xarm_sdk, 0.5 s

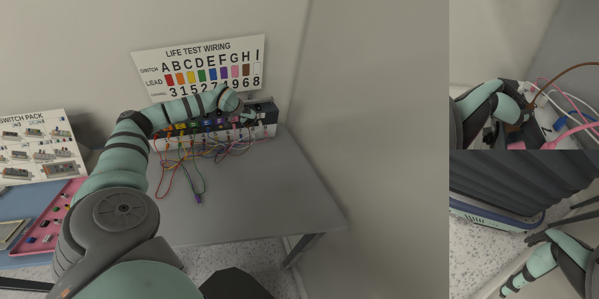R 56 -300 382, -21 -42 -88, 50 73 -47, 81, tips 13 -10 103, 18 89 104, 3 90 105. L 603 370 960, 26 28 -92, -74 68 0, 0, tips 14 -31 103, 14 -49 105, 6 -38 54. Base. Head 41 37. Camera 136 55 1347, 51 52 -68, 65 -76 -10
right.set_servo_cartesian([56.5, -299.9, 382.3, -151.9, 3.5, 147.2])
right.set_gripper_position(850)
right.move_thumb(12.6, -10.4, 103.3)
right.move_index(17.8, 89.0, 104.3)
right.move_middle(3.4, 89.7, 105.3)
left.set_servo_cartesian([602.8, 370.0, 959.5, 179.9, 22.6, -132.7])
left.set_gripper_position(0)
left.move_thumb(13.9, -31.3, 103.2)
left.move_index(13.8, -48.8, 104.8)
left.move_middle(5.8, -37.8, 53.6)
base.move(0.0, 0.0, 0.0)
head.move(40.8, 36.7)

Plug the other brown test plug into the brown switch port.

right.set_servo_cartesian([56.7, -299.8, 382.3, -151.8, 3.5, 147.2])
right.move_thumb(12.6, -10.3, 103.3)
right.move_middle(3.4, 89.6, 105.3)
left.set_servo_cartesian([610.2, 379.5, 957.7, 179.9, 22.7, -132.4])
left.move_thumb(17.9, -65.2, 82.5)
left.move_index(21.3, -15.1, 81.8)
left.move_middle(5.8, -37.5, 53.0)
